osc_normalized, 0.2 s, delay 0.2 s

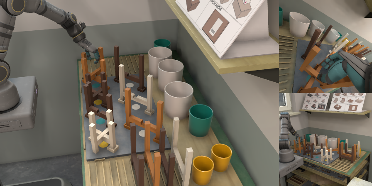R 445 242 169, 5 17 -98, 69 -72 -9, 24, tips 12 21 104, 20 58 106, 6 58 105. Base. Camera 412 -1085 929, 16 79 -59, 98 -20 -1

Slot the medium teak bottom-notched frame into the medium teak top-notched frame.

[-0.013, 0.013, -0.092, 0.016, 0.115, 0.019, 0.40, 0.000, 0.000, 0.000, 0.000, 0.000, 0.000, 0.000, 0.000, 0.000, 0.000, 0.000, 0.000]
